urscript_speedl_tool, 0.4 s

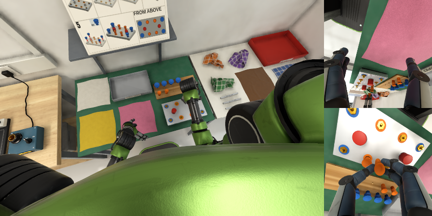R 170 816 381, -7 99 -9, -70 -11 -70, 8, tips 0 -12 143, 12 15 145, -12 11 145. L -149 848 183, 28 94 20, -58 0 82, 126, tips 0 75 145, 12 -74 147, -12 -74 147. Base. Head -15 69. Camera 1730, 0 93 36, 100 0 0

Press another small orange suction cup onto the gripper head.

speedl(in_tool([0.110, 0.020, 0.007, -0.02, -0.02, 0.36]), a=5) # right
rq_move(255) # right
set_thumb([0.000, 0.000, 0.000]) # right
set_index([0.000, 0.000, 0.000]) # right
set_middle([0.000, 0.000, 0.000]) # right
speedl(in_tool([0.000, 0.000, 0.000, 0.00, 0.00, 0.00]), a=5) # left
rq_move(0) # left
set_thumb([0.000, 0.000, 0.000]) # left
set_index([0.000, 0.000, 0.000]) # left
set_middle([0.000, 0.000, 0.000]) # left
set_base([0.000, 0.000, 0.000])
set_head([0.00, 0.00])
